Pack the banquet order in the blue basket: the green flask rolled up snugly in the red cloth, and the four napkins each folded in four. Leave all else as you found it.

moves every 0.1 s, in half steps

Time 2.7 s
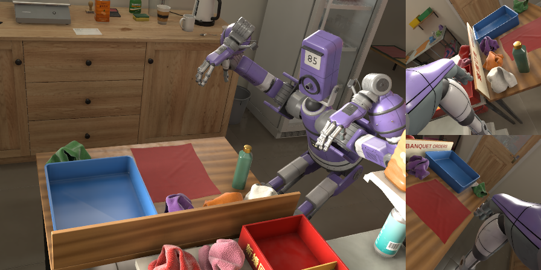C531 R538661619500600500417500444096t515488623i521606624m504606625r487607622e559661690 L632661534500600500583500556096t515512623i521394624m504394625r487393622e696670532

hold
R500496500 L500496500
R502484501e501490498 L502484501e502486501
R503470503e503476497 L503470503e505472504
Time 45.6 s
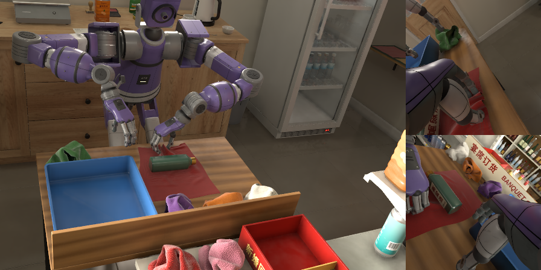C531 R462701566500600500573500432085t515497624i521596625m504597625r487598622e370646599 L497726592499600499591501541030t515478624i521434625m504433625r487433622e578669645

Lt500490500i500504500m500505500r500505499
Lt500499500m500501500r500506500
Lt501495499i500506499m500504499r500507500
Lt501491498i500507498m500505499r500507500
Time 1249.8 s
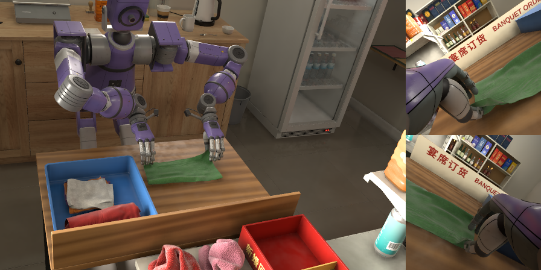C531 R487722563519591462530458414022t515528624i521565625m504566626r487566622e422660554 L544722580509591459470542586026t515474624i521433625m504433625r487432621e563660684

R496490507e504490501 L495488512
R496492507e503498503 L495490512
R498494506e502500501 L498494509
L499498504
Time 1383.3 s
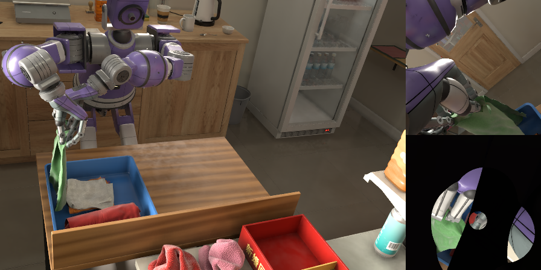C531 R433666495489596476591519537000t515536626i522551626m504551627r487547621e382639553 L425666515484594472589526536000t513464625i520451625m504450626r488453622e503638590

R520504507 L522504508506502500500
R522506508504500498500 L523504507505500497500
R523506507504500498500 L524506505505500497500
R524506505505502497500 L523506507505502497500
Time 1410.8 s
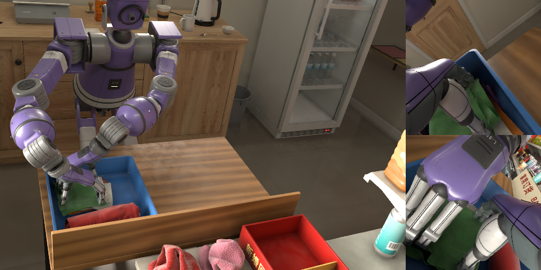C531 R442719497504600495593498538090t515494625i521600625m504599625r488600622e388667552 L434719519500600501594500533091t515506625i521400625m504401625r488400622e491665588

R494502498500500497500m500503500 L491502498
R494500498 L491500498
R494500498503500497500 L494500498501500498500
R494500498 L494502498503500497500
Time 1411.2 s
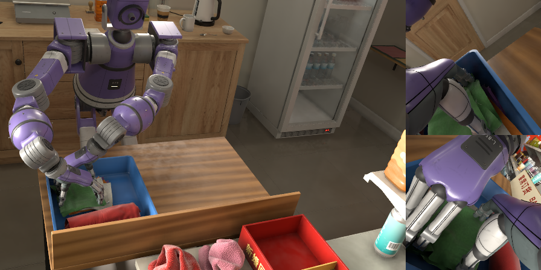C531 R441720496507600496592495538095t515492624i521602625m504602625r488602622e388667552 L432720518502600502594498533096t515509624i521397625m504397625r488398622e487664588

R494502498 L494502498501500496500
R496502499
hold
L500500500
hold
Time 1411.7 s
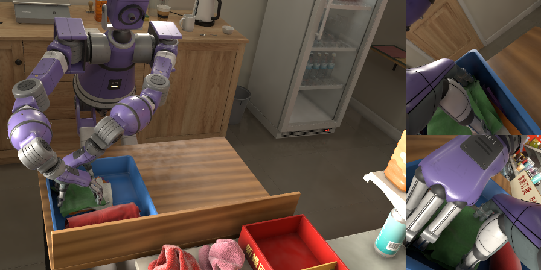C531 R440720496507600496592495538095t515492624i521602625m504602625r488602622e389667552 L432720518503600503594496533096t515509624i521397625m504397625r488398622e484664588

R500500500500500497500t500502500i500498500m500498500r500498500 Lt500498500i500502500m500502500r500501499
Rt500506502i500497501m500499500r500494500 L500502500501500498500t500494501i500504501r500506499
R500502500501500496500t500512502i500494501m500497500 L500502500502500494500t500488502i499506501m500504500
Rt500514502i500492501m500496500r500496500 L500502500504500493500t500487502i499507501m500504500r500505500
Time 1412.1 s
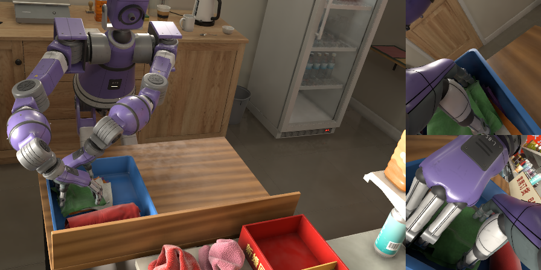C531 R440720496509600497592493538083t515500626i521597626m504600625r488597622e388668552 L432720518506600504594493533083t515500626i521403626m504401625r488403621e483664588

R500502500503500497500t500509501i500495501m500497500 L500502500501500493500t500493501i500504500
R503502500503500497500t500502500i500499500m500498500r500498500 L502504501501500493500t500499500i500501500r500502500
R503502500501500496500t500497499r500498500 L502504501502500494500t500503499r500502500
Rt500495499i500502499m500501500 Lt500504499i500498499
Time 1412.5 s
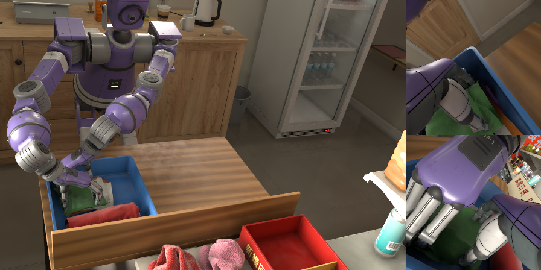C531 R440720496511599498592490538076t515504626i521594627m504597625r488595622e389668552 L432721518510599505594489533078t515497626i521405626m504403625r488406621e479663588

Rm500501500r500498500 Lt500504499r500502500
Rt500497499
Rt500497500 Lm500501500r500502500
Rt500497500
Rr500499500
Ri500501500
hold
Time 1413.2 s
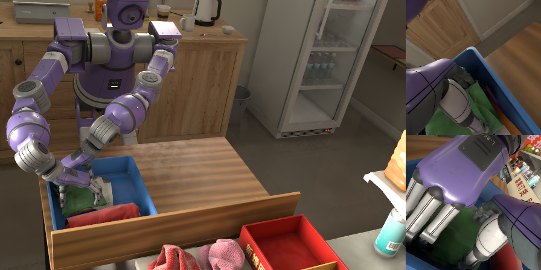C531 R440720496511599498592490538084t515498625i521596626m504598625r488592622e389668552 L432721518510599505594489533082t515500625i521404625m504403625r488408621e478663588

R502496501 L500496500t500501500
R502488501500500503500 L501490498499500502500
R502482501 L503482500497500503500
R502482501499500502500 L502480501499500504500
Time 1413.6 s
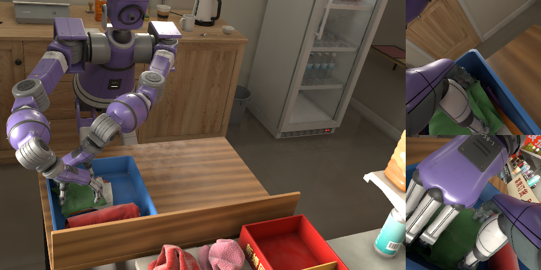C531 R441718496510599498592492538084t515498625i521597626m504598625r488592622e389667552 L432719518509600504594490533083t515501625i521404625m504403625r488408621e481662588

R503482500499500502500t500495499i500504499m500502500r500508500 L502480501499500504500t500505499i500496500m500496500r500492500
R503482500 L502480501499500504500
R502482501499500504500 L504482501499500504500r500493500
R502482501i500501500 L503482500499500504500t500502500
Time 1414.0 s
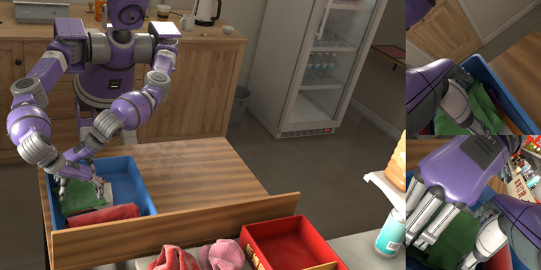C531 R441714496508600497592494538091t515494624i521600625m504600625r488600622e388666552 L433715518506600504594494533091t515506624i521400625m504400625r488400621e485661587

R502480501 L503482500499500504500
R503480500499500502500 L502480501499502504500e516488500
R503482500 L502482501499500504500e518486500
R502482501499500504500 L502480501499500504500
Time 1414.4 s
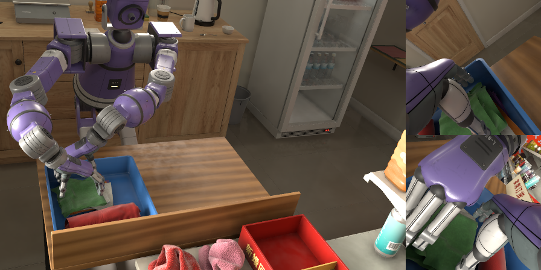C531 R441711496507600496593495538092t515493624i521601625m504600625r488600622e387664552 L433711518503600502594497533092t515507624i521400625m504400625r488399621e489659587

R502486501 L502486501499500504500
hold
R500500500
L500500500
hold
